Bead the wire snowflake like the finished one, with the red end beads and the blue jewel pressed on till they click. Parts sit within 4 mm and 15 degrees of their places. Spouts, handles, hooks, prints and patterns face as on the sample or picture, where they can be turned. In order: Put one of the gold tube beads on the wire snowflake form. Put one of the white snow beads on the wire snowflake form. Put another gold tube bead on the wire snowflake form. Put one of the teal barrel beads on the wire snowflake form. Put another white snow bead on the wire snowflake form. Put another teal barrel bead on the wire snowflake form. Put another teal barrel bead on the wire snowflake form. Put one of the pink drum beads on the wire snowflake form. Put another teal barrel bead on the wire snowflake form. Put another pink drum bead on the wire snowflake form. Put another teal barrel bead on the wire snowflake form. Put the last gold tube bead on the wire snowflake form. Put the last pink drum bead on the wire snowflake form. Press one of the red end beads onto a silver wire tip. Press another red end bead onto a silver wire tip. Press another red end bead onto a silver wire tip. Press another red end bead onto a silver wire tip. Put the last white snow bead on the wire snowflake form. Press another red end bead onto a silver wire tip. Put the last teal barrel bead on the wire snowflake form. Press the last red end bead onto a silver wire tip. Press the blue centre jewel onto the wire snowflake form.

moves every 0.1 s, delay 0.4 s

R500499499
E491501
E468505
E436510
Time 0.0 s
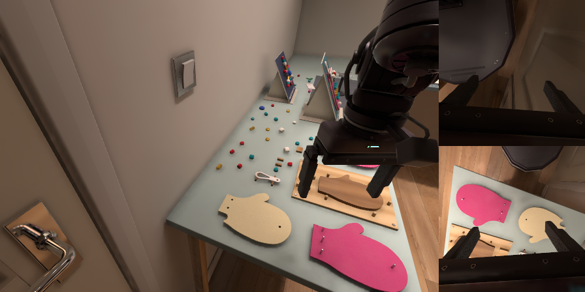C537 R553572313500600500400500499110e603503258 L445697241500600509402499521110e408588174 E500536

E403516
E378520
E365522
E366521
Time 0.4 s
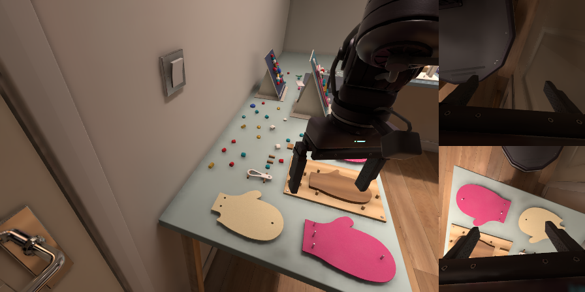C537 R546571316500600500400500492110e601502265 L444697237500600509401499513110e412588167 E496536

E381519
E408514
E443509
hold
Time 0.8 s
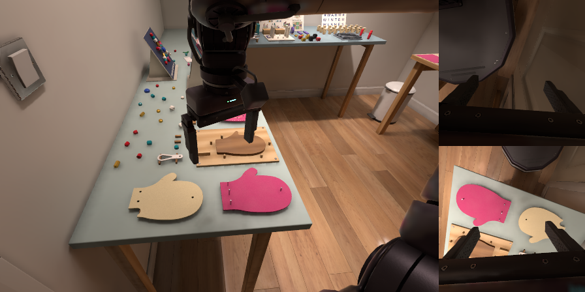C542 R496569327500600500417500443110e569501310 L447695207495600508407499462110e454586131 E466541

hold
hold
hold
hold
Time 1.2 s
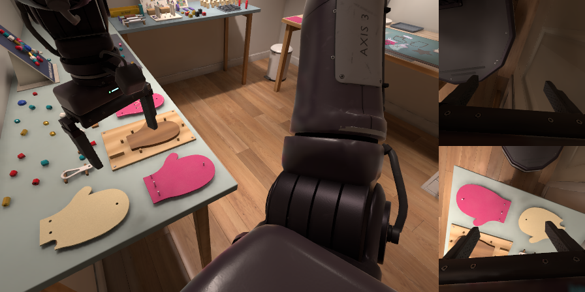C545 R459568318500600500445500417110e533499329 L458694188493600505428499430110e494585120 E444544

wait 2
B499497502
B498492507
B496486513
L502499500 B493481518
B491475523
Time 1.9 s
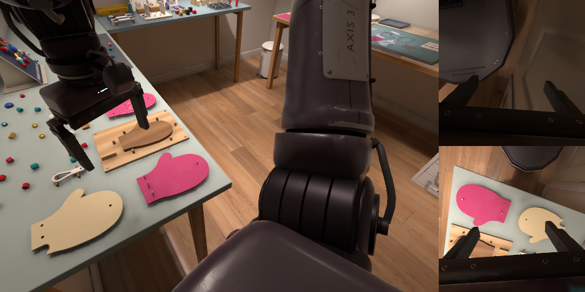C546 R457568317500600500446500416110e531499330 L459694188493600505430499429110e496585120 E443545

B490469529
B490463534
B488458538
B487454542
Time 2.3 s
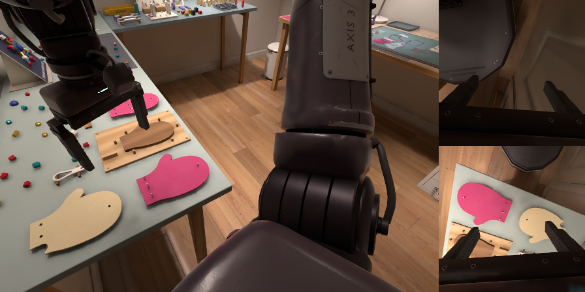C546 R458568317500600500446500416110e532499330 L460694188493600505430499429110e496585120 E443545

B486450546
B485446549
B483442553
B483439556
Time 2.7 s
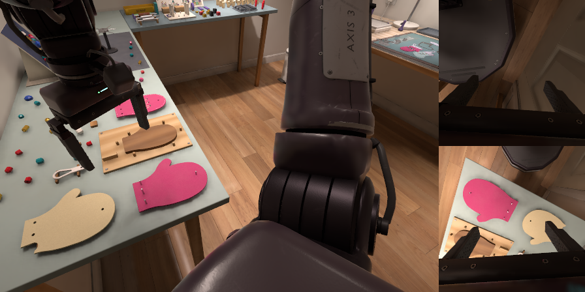C546 R457568317500600500446500416110e531499330 L460694188493600505430499429110e496585121 E443545

B483437558
B482435560
B482432562
R501500500 B481431563
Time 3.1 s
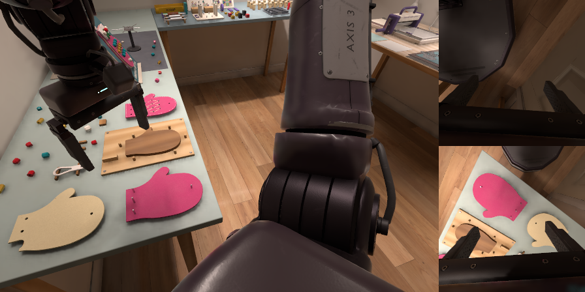C546 R457568317500600500446500416110e531499330 L459694188493600505430499429110e496585121 E443545

B481430564
B481430564
B482431564
B482432563
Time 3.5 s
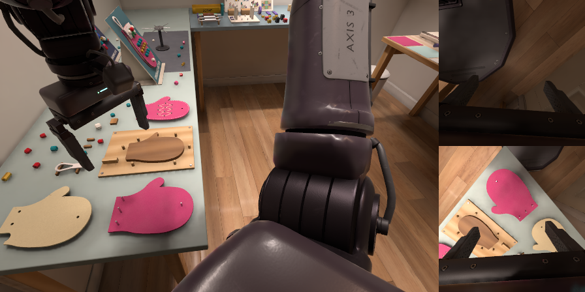C546 R457568317500600500446500416110e531499330 L459694188493600505430499429110e496585121 E443545

B482433561
B482435559
B483438557
B483440555
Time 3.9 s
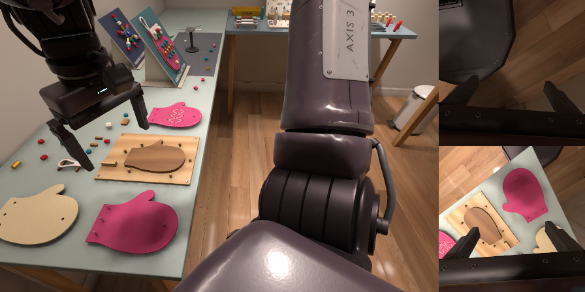C546 R457568317500600500446500416110e530499330 L459694188493600505430498429110e495585120 E443545

B484443552
B485447549
B486452545
B487456541
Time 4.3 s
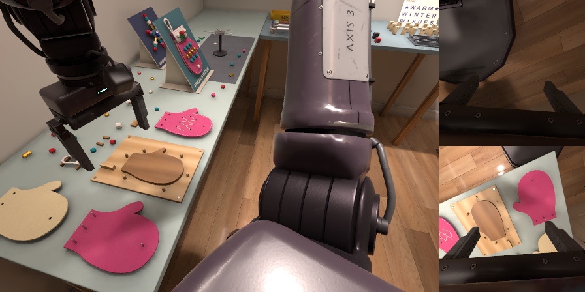C546 R457568317500600500446500416110e530499330 L459694187493600505430498429110e495585120 E443545

B488461536
B490466531
B491471526
B493477522
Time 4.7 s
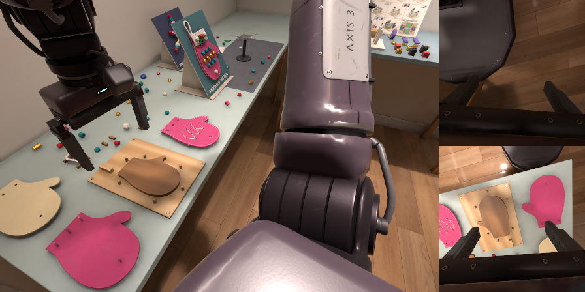C546 R457568317500600500446500416110e530499329 L459694187493600505430498429110e495585120 E443545

B494483517
B496488511
B498494505
hold
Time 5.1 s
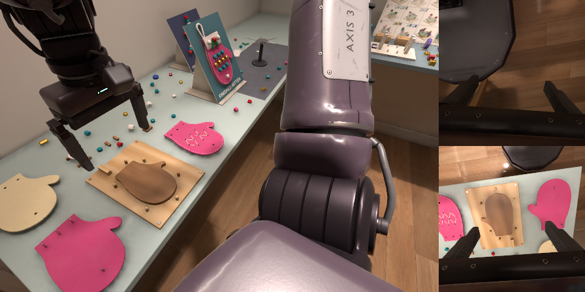C546 R457568317500600500447500416110e530499329 L459694187493600505430498429110e495585120 E443545

hold
hold
hold
hold
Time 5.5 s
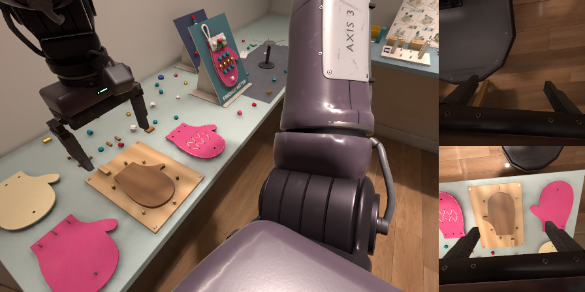C546 R457568317500600500447500416110e530499329 L459694187493600505430498429110e495585120 E443545

hold
hold
hold
R501498499 L500498500
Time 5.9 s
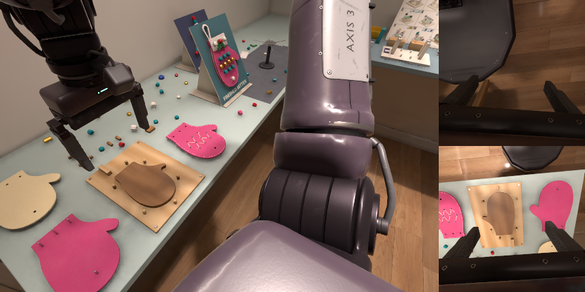C546 R457568317500600500446500416110e531499330 L459694188493600505430499429110e496585120 E443545

R501494499e500495500 L500495500e500495500
R501490500e500490500 L501490500e500490500
R501485500e500485500 L501485500e500485500
R501481500e499482500 L501481499e500482500
R501477499e499479499 L500477499e500479499
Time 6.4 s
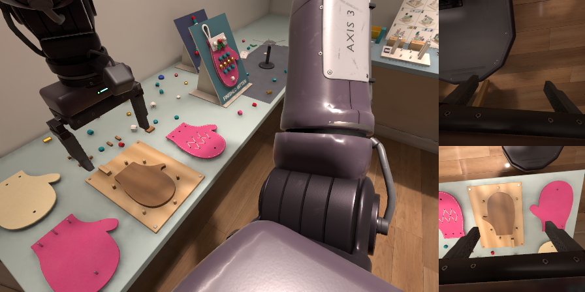C546 R457568317500600500446500416110e531499330 L459693188493600505430499429110e496584120 E443545

R501475499e499478498 L500475500e500477499
R501476499e499478499 L500476500e500478499
R501479500e499479500 L501479500e500480500
R501480500e499480500 L501480500e500480501
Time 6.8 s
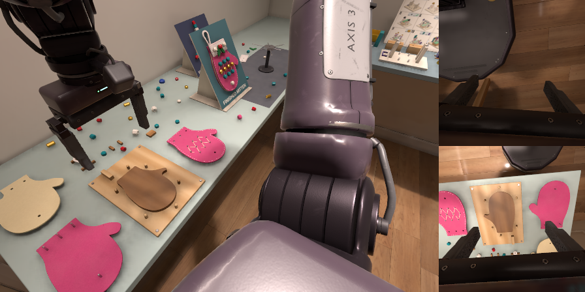C546 R457567317500600500446500416110e531499329 L459693187493600505430499429110e496584120 E443545

R501479500e499480500 L500480500e500480500
R501480499e500480500 L500481500e500481501
R501480499e500480500 L500480500e500480500
R501480499e499480501 L501480500e500480500
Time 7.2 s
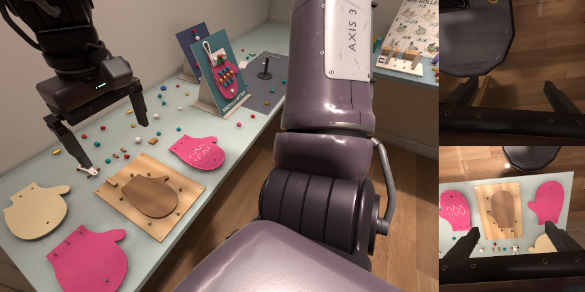C546 R457566317500600500446500416110e531498329 L459692187493600505430499429110e496583120 E443545

R501479500e499480500 L501480499e500479500
R501479500e500480499 L500479499e500480500
R501480499e500480499 L500479500e500480500
R501481499e499480501 L501481500e500481501
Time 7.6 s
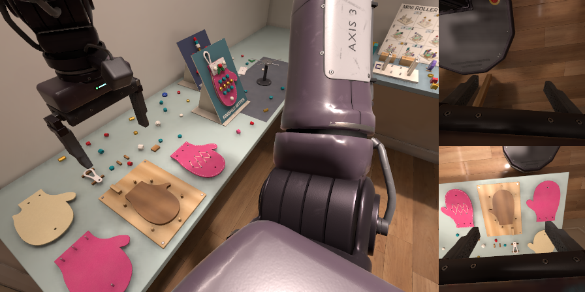C546 R457566317500600500446500416110e531498329 L459692188493600505430499429110e496584120 E443545

R501479499e499479501 L501480500e500480500
R501478500e499479500 L501478500e500479500
R501479500e500479500 L501479499e500479500
R501479499e500479500 L500479499e500480500
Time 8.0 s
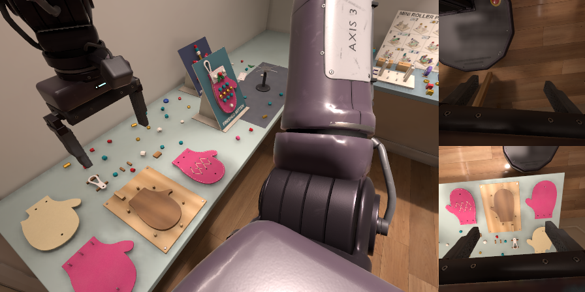C546 R457566317500600500446500416110e531498329 L459692187493600505430498429110e496583120 E443545

R501478499e499479500 L500479500e500480500
R501478499e499479500 L501479500e500480500
R501480500e500480500 L501480500e500480501
R501481500e500480500 L501481500e500481501
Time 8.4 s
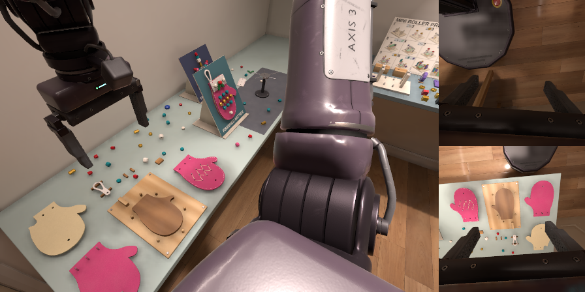C546 R457567317500600500446500416110e531499329 L459692187493600505430499429110e496583120 E443545

R501482499e500481501 L500483500e500482501
R501486499e499483502 L500486499e500484502
R501491500e499489502 L501491499e500489501
L501496500
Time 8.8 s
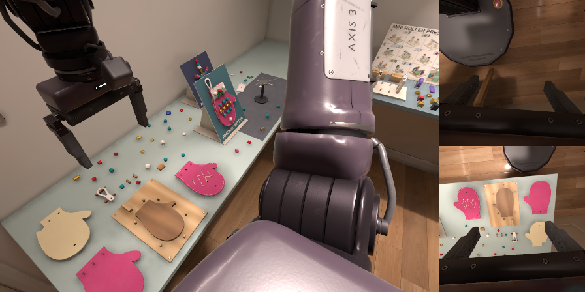C546 R457566317500600500446500416110e531499329 L459692188493600505430499429110e496584120 E443545

R501498499
hold
hold
L501499499
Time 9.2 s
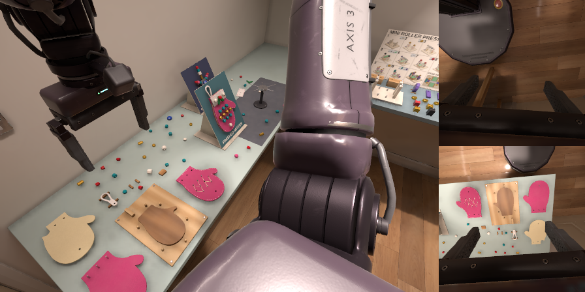C546 R457568317500600500447500415110e531499330 L459694187493600505430499429110e496585120 E443545

R501499500500500500460 L500499499500500500460
R501504501500496500460 L494497498501500500460
R500510502500490500460 L486495497501500499460
R498518503500480500500 L472490497
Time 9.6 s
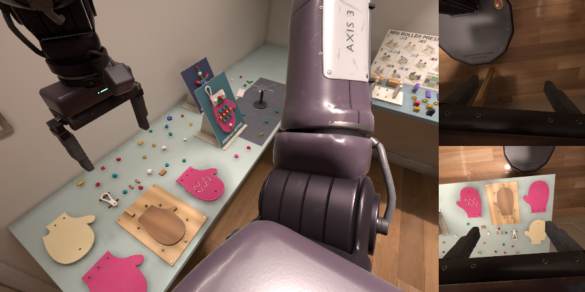C546 R457568317500600500447500416110e531499330 L459694188493600505430499429110e496585120 E443545

R497525505500471500460 L458485498500501499460
R498526506500467500460e497505505 L454481501499501499460
R498524505500467500462e498503503 L456479504499501499465e479540519
R499522504500466501500e497503503 L456476508499502499500e446537509
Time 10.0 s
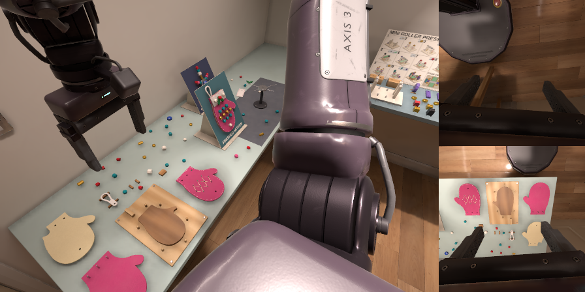C546 R457571318500600500456500410089e530500331 L455692187494600506430500429099e496585121 E443545

R498523504500463501500e496504504 L454473512499502498500e416528501
R497522504500463500500e494506506 L455472515499502498500e397506495
R498519504500468500500e493511509 L463475516498502498500e396481492
R499516503500473500500e494510508 L472478516e409467497
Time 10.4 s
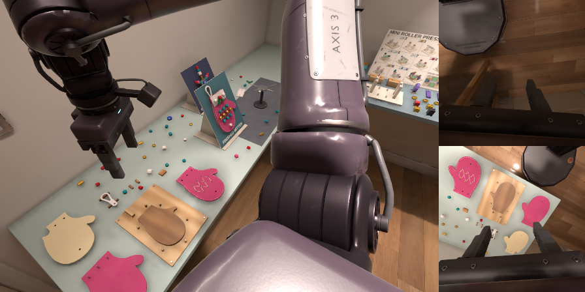C546 R455583320501600500505500400069e529502333 L434684188494600505429500430042e494598128 E443545

R501514503500475501500e495505504 L477479516499501498500e427466505
R502512503500478501500e496504503 L481481516e443471511
R501511502500480500500e494508506 L484483516499501499500e455476514
R501511502500481500500e493510507 L485485517e461479517
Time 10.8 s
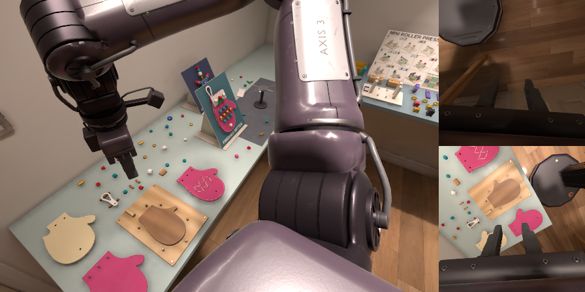C546 R454592322501600500553500415032e527506336 L417673195496600504427500432042e456601126 E443545

R499511503500482500500 L484484518e466480518
R499512503500482500500 L486484519500501500500e470482518
R500511502500482501500e495507504 L489485520e472483521
R501510501500482501500e496511507 L490486521500501499500e473483523
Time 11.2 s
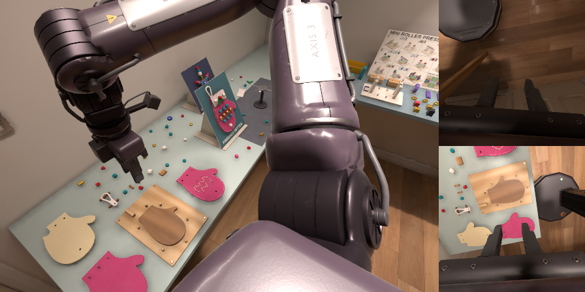C546 R454598323500600500578500438032e525508338 L408665202498600502426500433042e429588130 E443545

R501511502500482500500e494509506 L490485522e476484524
R500513503500481500500e493508504 L490485524499501500500e477484526
R499518503500476500500e492513507 L491483531499501500500e474482535
R499522504500471500500e491516508 L491480539e473479542
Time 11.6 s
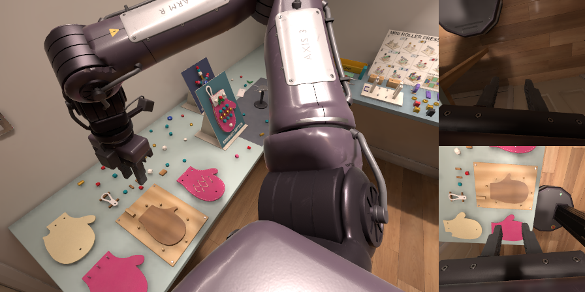C546 R453603324500600500592500462032e524511340 L402659210498600502426500433042e416579137 E443545

R498523505500472501500e491517509 L494481541499501500500e476480543
R499523505500475501500e491514507 L498485537e482483540
R500519503500484500500e492511504 L501490527e489487530
R501513500500494500500e494510503 L502494516e494492519
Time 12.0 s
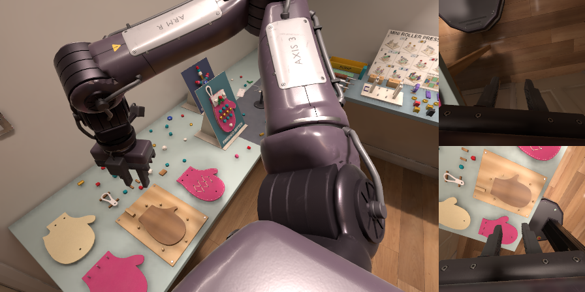C546 R453610325501600500600499495032e522516343 L397652223499600501425500434042e405571149 E443545

R501507498e496507503 L502496507e497496510
R501502498
L501499500500500499500
hold
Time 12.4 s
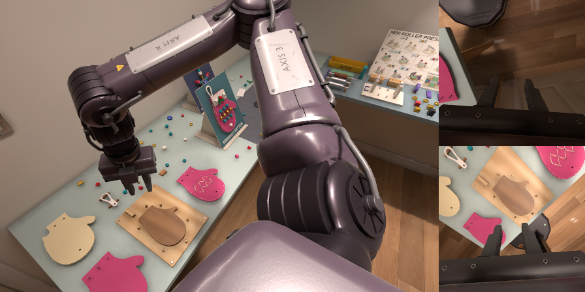C546 R452620327501600500597500526032e519522344 L396647236499600500424499435042e397563164 E443545

L500500500
hold
L501499499
hold
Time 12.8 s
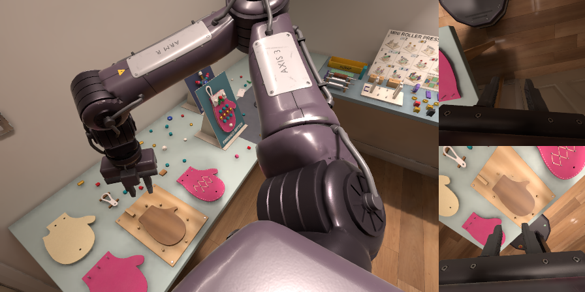C546 R452621327500600500597500526032e518524346 L396646238500600500424500435042e396563167 E443545

R502498498 L502498498
hold
hold
hold
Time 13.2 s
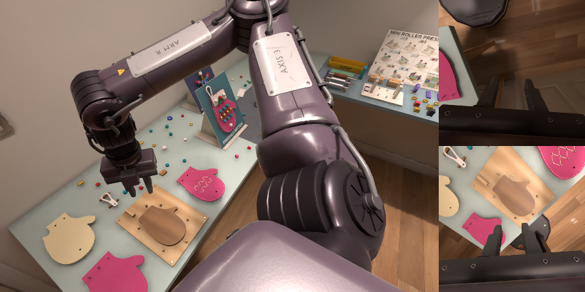C546 R452621327500600500597500526032e518524346 L396646238500600500424500435042e396563167 E443545

E504501
E521503
E550508
E584514
E613519
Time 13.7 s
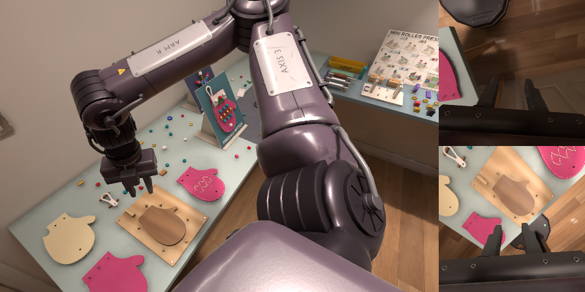C546 R452621327500600500597500526032e519524346 L396646238500600500424500435042e396563167 E443545

E632522
E638522
R501499499501499500500 E630521
E610518
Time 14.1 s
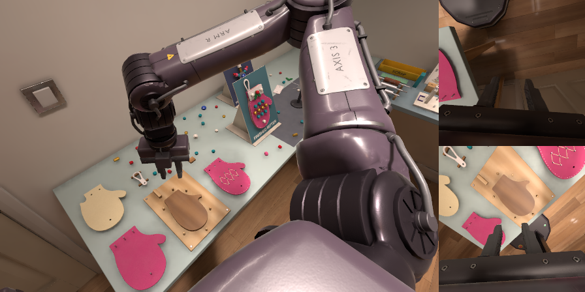C548 R477620336500600500600500502032e546523339 L402645263500600500411500454042e385562194 E456547

R500500499500500500500 E578513
hold
R500499499
hold
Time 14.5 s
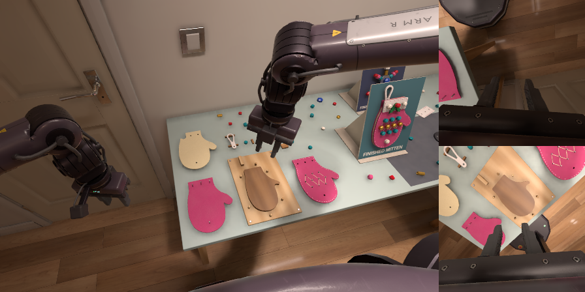C553 R540618334500600500585500448032e599521298 L437643314500600500401500511042e385560265 E490552

hold
hold
hold
hold
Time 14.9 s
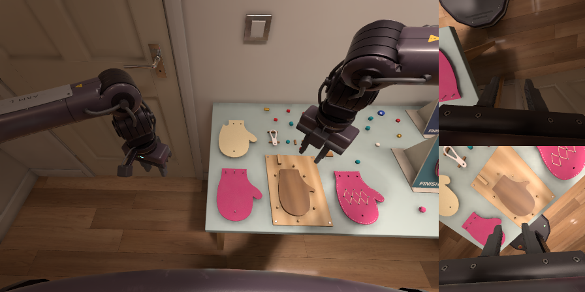C555 R561618325500600500573500431032e611520278 L455643326500600500405500531042e395559289 E501554

B501499500
B504494500
B509487500
B515479500
B520471499
B525465499
B529459499
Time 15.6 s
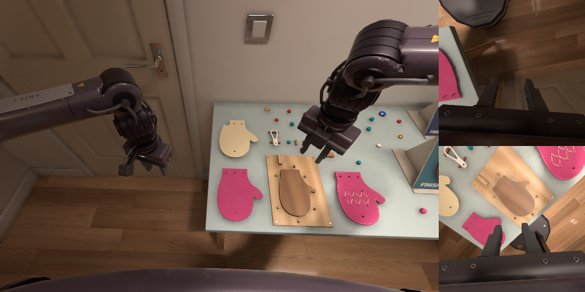C555 R561617325501600500572500431032e612520278 L456643326500600500405500531042e396559290 E502554

B533454499
B535450499
B537448499
B538446499
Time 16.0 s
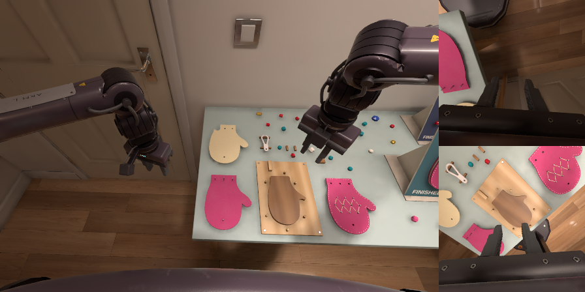C555 R561618325500600500572500431032e612520278 L456643327500600500405500531042e396559290 E502554

B539445499
B539445499
B538446499
B536448499
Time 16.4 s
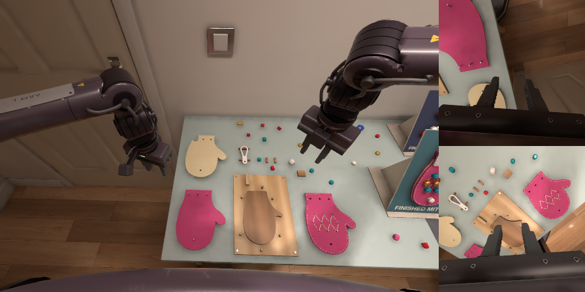C555 R561618325500600500572500431032e611520278 L456643326500600500405500531042e395559290 E502554

B534452499
B531457499
B527462499
B522469499
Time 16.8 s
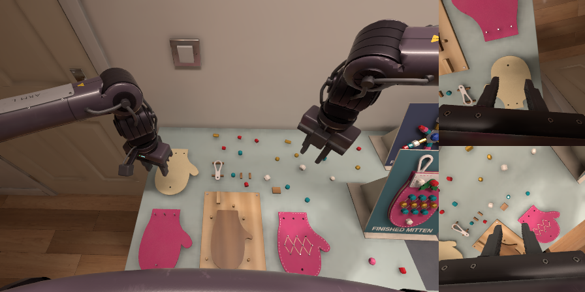C556 R561618324500600500572500431032e611520277 L456643326500600500405500531042e395559289 E502554

B517476500
B512482500
B507490500
hold
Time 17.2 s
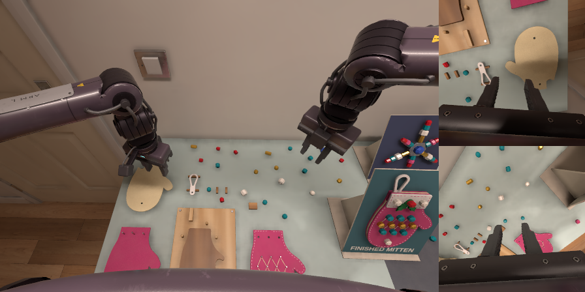C556 R560618324500600500572500431032e610520276 L455643326499600500405500531042e394559289 E502554

hold
R492503498500497500504 L500504506501499499497e506497506
R486510497500494500500e494509512 L504509516502498499500e512494509
R478521496500488500500e489514521 L509517531504496499500e516494515
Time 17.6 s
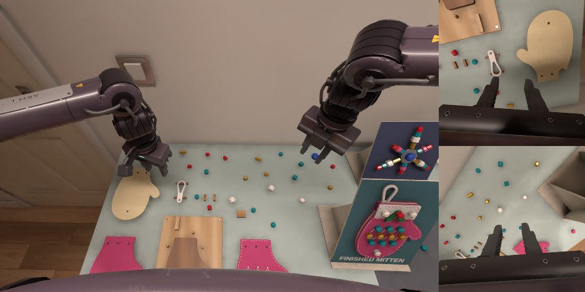C556 R560618324500600500572500431032e610520276 L455642326500600500405500531042e394559288 E502554

R469529495500481500500 L512524543508493498500e520500516
R462533494500475500500 L513529551511491498500
R458533492501471500500 L512532553512490497500
R458534491501468500500 L511531548512491498500
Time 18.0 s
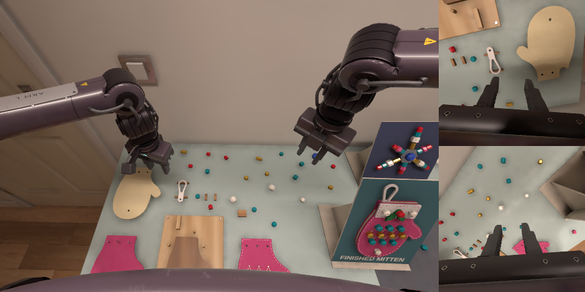C555 R558619324500600500575500434032e611522280 L457644330501600501404500530042e397558292 E502554

R460535491500468500500 L509527540510493499500
R462536492500468500500 L507521527506495499500
R464537493500469501500e458518521 L505516516504497499500
R465538493500471501500 L503510508
